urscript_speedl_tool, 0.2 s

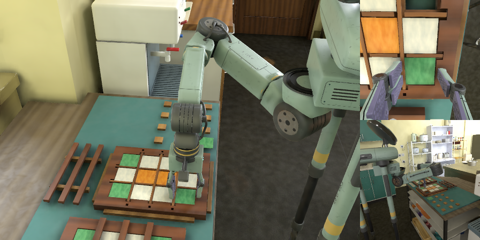R 18 741 671, 0 100 0, 99 0 -11, 60. Base. Camera 1557, 0 60 80, 100 0 0

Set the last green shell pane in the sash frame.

speedl(in_tool([0.064, 0.013, -0.034, 0.00, 0.00, 0.00]), a=5)
rq_move(128)
set_base([0.000, 0.000, 0.00])
